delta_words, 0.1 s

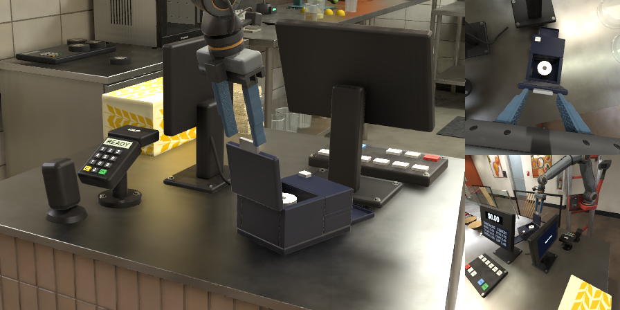R 27 389 1388, 20 96 18, 65 0 -76, 68. Camera 625, 0 30 96, 100 -1 0

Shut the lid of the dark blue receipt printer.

R left 16 down 23 near 13 tipaway 0
